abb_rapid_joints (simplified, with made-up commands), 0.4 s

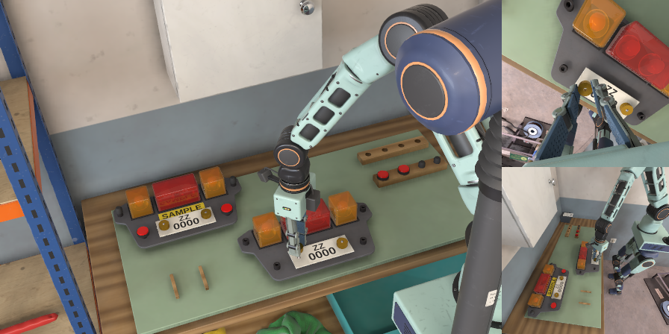R joints -14 37 23 115 -26 33 -173, 401 241 95, 1 0 -100, 75 -67 1, 24. Torso joints 428. Base. Camera -565 561 1187, 74 -18 -64, -30 -95 -8
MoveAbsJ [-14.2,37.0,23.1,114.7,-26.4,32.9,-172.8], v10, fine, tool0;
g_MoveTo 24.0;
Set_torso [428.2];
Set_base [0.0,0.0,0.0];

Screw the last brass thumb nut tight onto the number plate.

MoveAbsJ [-13.2,37.7,24.5,114.6,-28.8,33.2,-171.0], v20, fine, tool0;
g_MoveTo 14.4;
Set_torso [426.9];
